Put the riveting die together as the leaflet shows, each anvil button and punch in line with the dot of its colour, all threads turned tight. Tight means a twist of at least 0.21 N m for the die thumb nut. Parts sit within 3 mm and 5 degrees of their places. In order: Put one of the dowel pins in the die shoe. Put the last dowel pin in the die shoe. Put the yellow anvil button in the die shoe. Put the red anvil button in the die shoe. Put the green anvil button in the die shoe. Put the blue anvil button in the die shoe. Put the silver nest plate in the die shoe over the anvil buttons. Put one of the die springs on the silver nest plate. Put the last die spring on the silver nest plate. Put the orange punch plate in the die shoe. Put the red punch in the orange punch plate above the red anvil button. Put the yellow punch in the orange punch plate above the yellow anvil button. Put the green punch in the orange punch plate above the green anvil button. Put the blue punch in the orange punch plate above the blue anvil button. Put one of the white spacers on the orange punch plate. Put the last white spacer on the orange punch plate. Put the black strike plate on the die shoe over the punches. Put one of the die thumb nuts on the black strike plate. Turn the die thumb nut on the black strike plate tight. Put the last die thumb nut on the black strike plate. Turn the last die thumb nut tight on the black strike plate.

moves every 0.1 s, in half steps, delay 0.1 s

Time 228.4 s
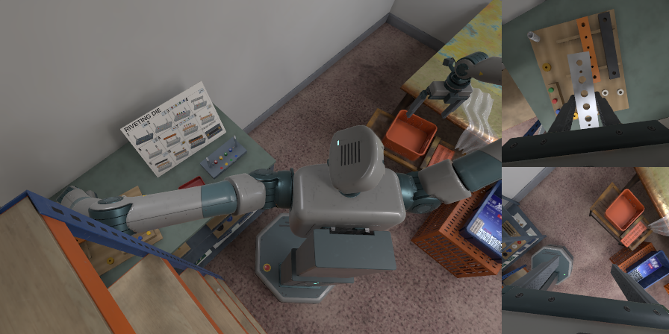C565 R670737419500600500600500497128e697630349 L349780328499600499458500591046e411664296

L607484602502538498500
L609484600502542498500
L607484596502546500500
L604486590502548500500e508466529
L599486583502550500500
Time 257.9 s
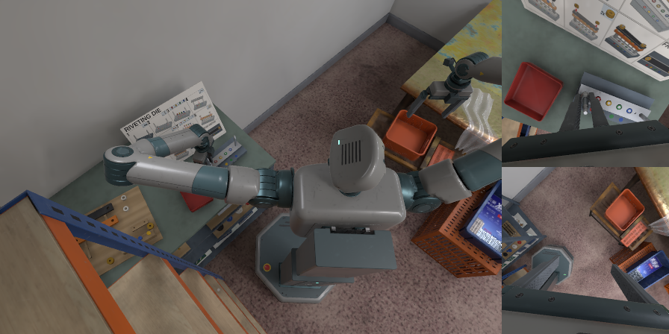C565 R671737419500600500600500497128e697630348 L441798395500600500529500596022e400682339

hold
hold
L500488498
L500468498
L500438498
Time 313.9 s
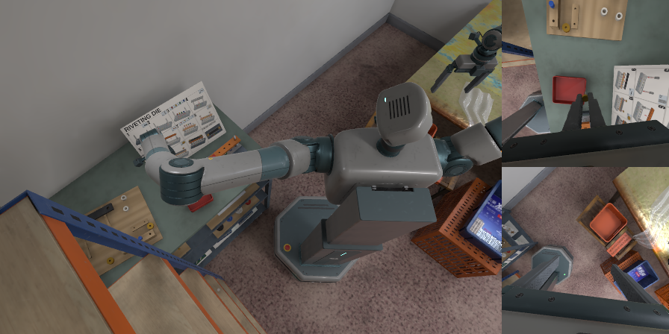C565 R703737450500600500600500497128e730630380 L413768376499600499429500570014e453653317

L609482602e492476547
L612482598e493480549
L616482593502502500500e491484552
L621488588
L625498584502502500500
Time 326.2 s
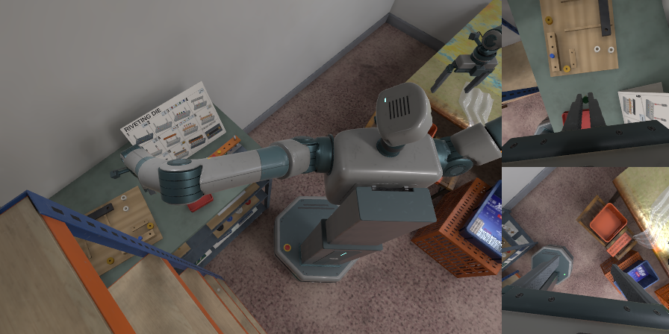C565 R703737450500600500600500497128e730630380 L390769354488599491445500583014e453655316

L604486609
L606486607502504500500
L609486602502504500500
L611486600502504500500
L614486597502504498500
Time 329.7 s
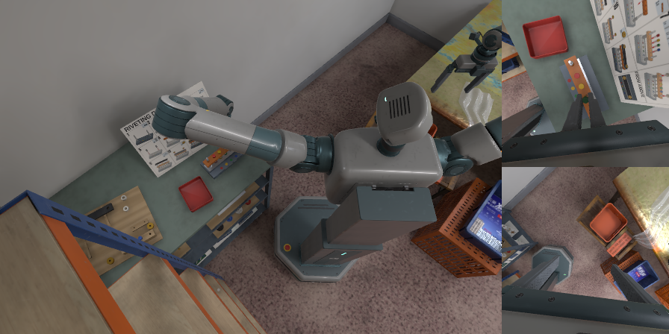C565 R703737450500600500600500497128e730630380 L458780411489599494453500588014e444652360

L500550498
L500546498
L500536498
L502520498
hold
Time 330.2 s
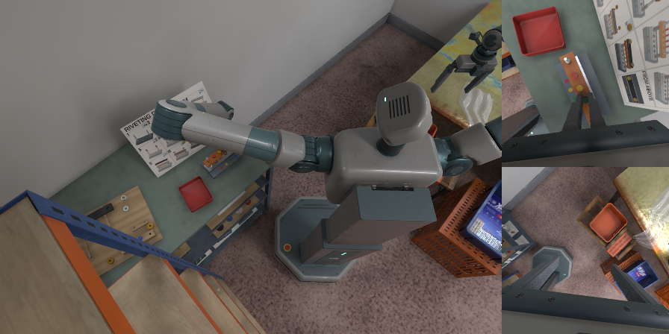C565 R703737450500600500600500497128e730630380 L458789412489599495453500588014e440659363

hold
hold
hold
L502502498500500500514
hold
hold
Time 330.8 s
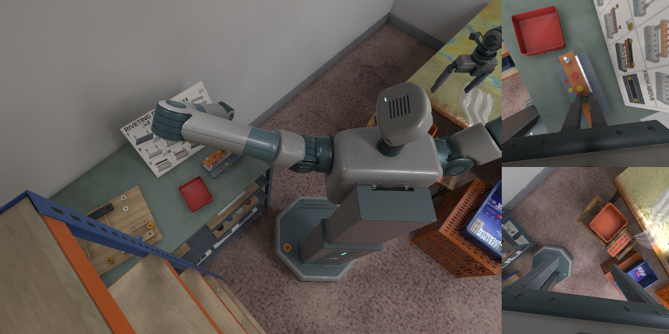C565 R703737450500600500600500497128e730630380 L458790412488599495453499588028e440661363

L500500498
L500496498
L500480498
L499456496
L490428483
L475412465
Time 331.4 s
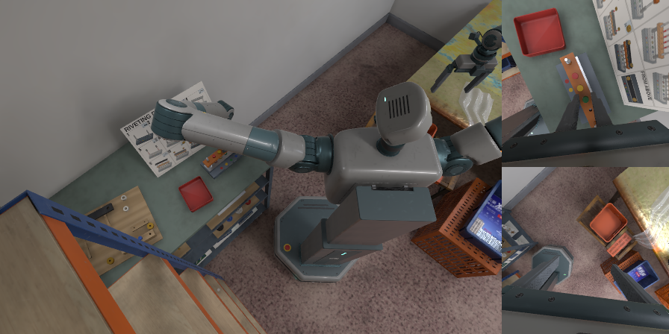C565 R703737450500600500600500497128e730630380 L458786411488599495453499588028e441658363

L451424438502500498500
L431448413501500496500
L415478395501500496500
L408496388501500496500
L405508384
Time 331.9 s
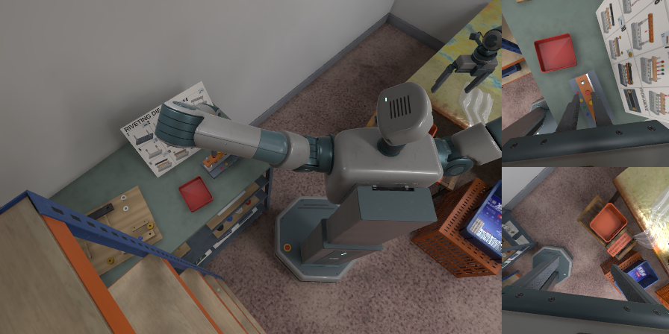C565 R703737450500600500600500497128e730630379 L446775397490599496453499588028e451642348

L405510384500500498500
L405512384500502498500
L407512386502502498500
L405512384502502498500
L405512384502500498500
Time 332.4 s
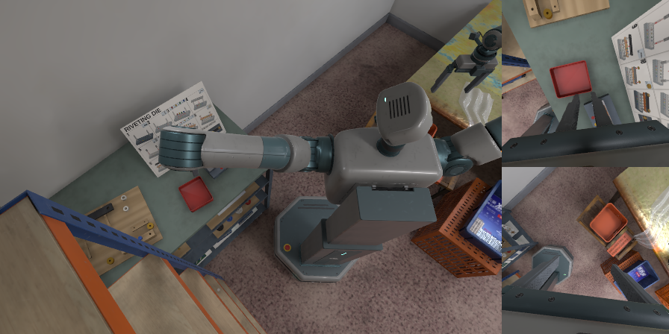C565 R703737450500600500600500497128e730630380 L427777375493600497454499589028e455642332

L407512384500500498500
L407512386500500498500
L407512386500500498500
L406512386500500498500
L407514384500500498500
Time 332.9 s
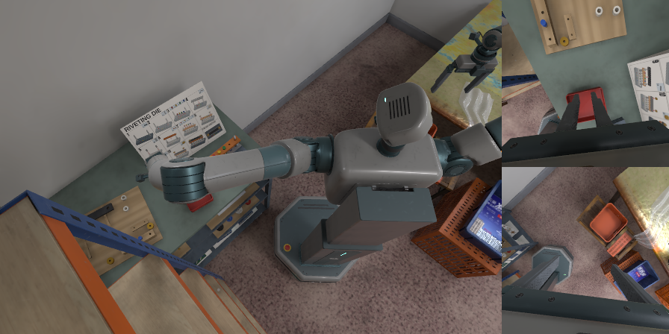C565 R703737450500600500600500497128e730630380 L408780352495600498454499589028e456651315

L407514384500502498500
L407514384500502498500
L407512386500500498500
L407516386500500498500
L408520388502500498500
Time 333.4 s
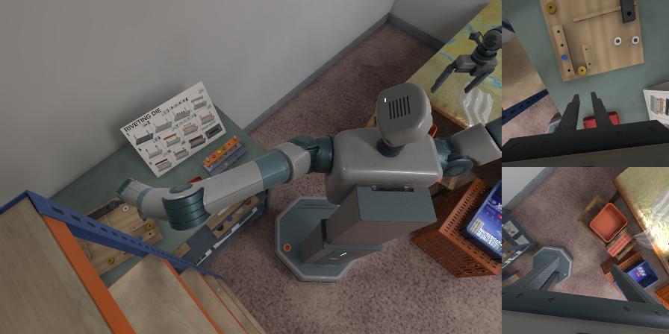C565 R703737450500600500600500497128e730630380 L387783326498600499454500589028e454669302

L413530395
L420538404500500498500
L442544429
L461542453
L481528476
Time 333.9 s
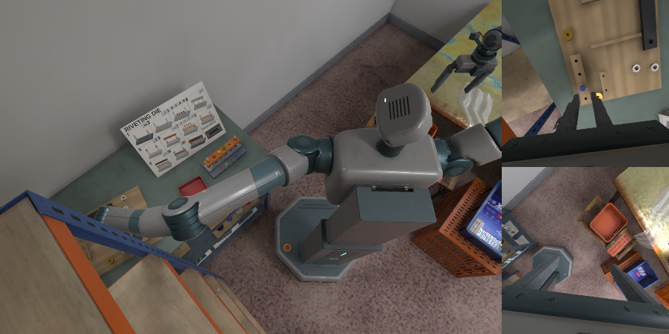C565 R703737450500600500600500497128e730630380 L373790309500600501454499589028e450685301

hold
hold
hold
hold
hold
hold
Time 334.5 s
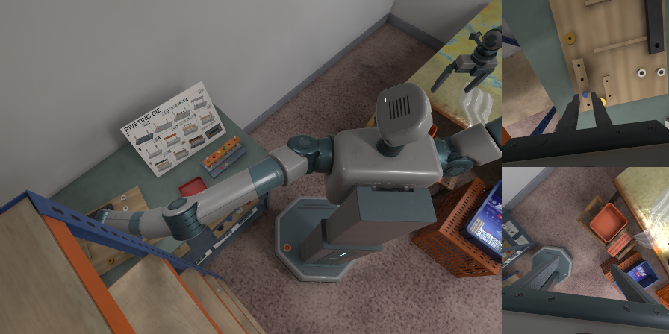C565 R703737450500600500600500497128e730630380 L371793308500600500454500589028e448690302

L502514498
L502530498502500500500
L502540500
L502536500
L502524500
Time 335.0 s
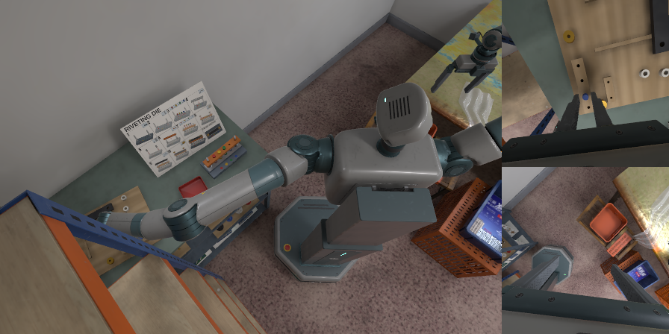C565 R703737450500600500600500497128e730630380 L371798307500600500454500589028e447693302

hold
L502502500
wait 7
L504498499
hold
hold
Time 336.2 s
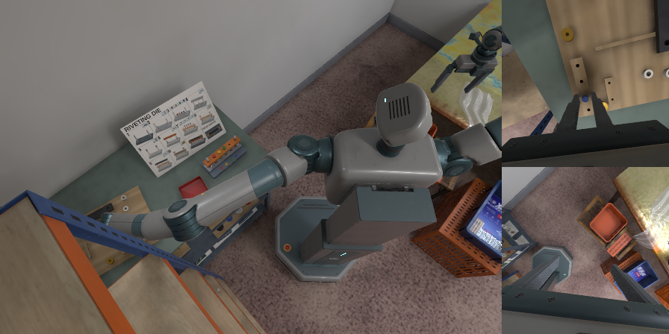C565 R703737450500600500600500497128e730630380 L371800308500600500454500589028e447695302

L502496500
hold
hold
L502498500500500500472
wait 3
L502488500
L502468500
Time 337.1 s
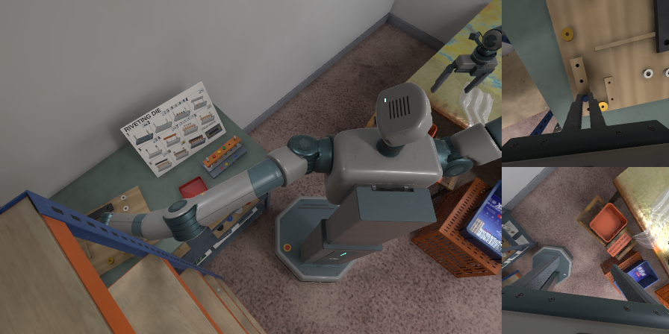C565 R703737450500600500600500497128e730630380 L371800308500600500454500589014e447695302

L502436500
L502402500
L514384512
L535386536
L557406565e536394495
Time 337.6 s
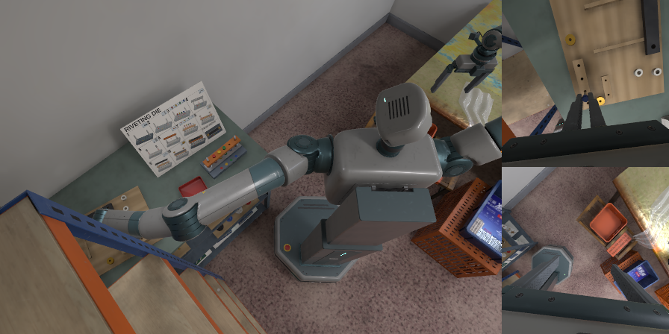C565 R703737450500600500600500497128e730630380 L372788308500600500454500589014e449686301

L577432588
L589454603
L596470610
L600480611
L600484613
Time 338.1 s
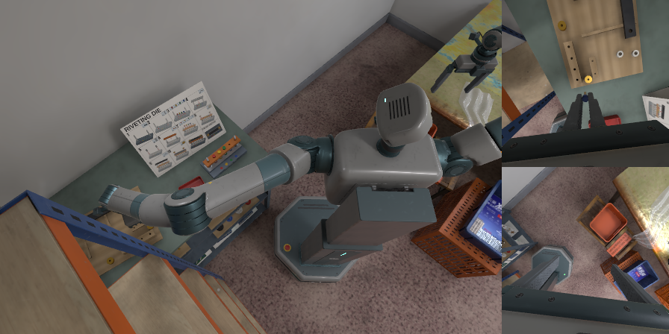C565 R703737450500600500600500497128e730630380 L385774325499600499454500589014e456665301

L600486613
L600484613
L600486613
L600486611
L600486611
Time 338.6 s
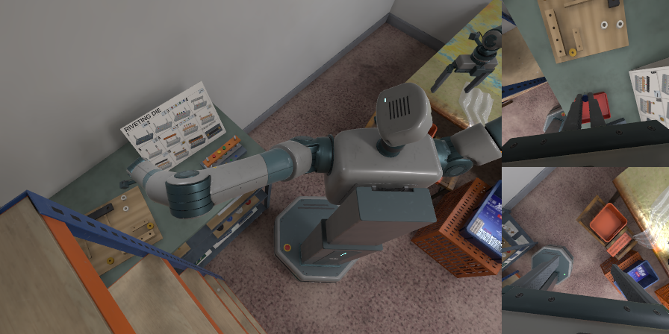C565 R703737450500600500600500497128e730630380 L407770350499600500454500589014e460649310

L598486612502498498500
L598486612
L598486612
L598484612
L598484612
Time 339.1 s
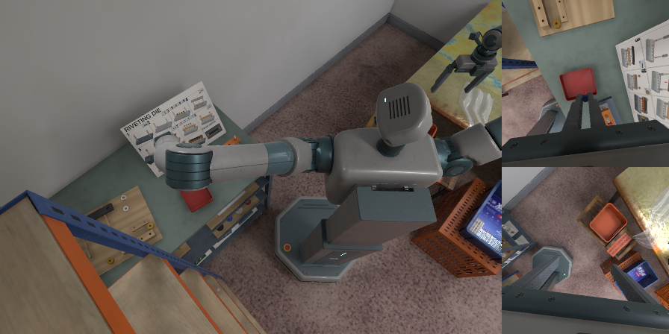C565 R703737450500600500600500497128e730630380 L425768370500600499453500589014e460641321

L600486609
L600486609
L598486610
L598486612
L598492612
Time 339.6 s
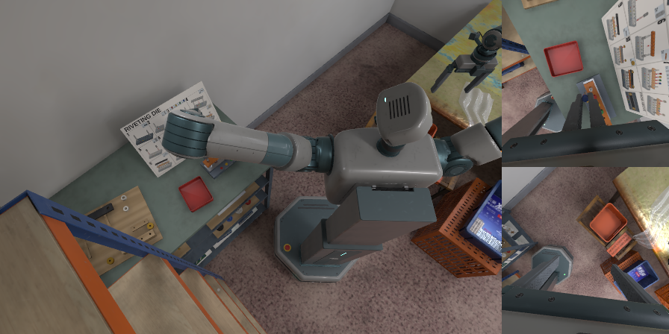C565 R703737450500600500600500497128e730630380 L446765395500600499453501588014e459634343

L598502612e477512594
L588524599e467530595
L569554579e459546597
L546570552
L524570527
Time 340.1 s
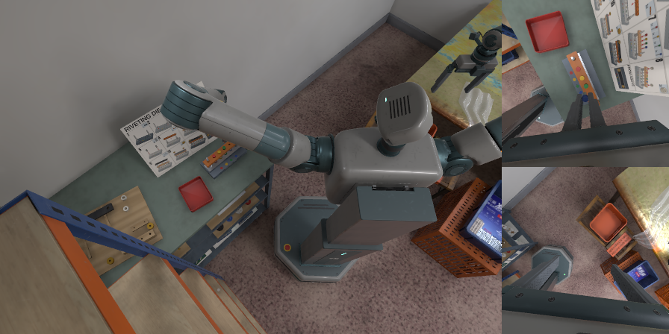C565 R703737450500600500600500497128e730630379 L463769415500600499454501589014e454638363

L510552511
L502528502502498500500
hold
hold
hold
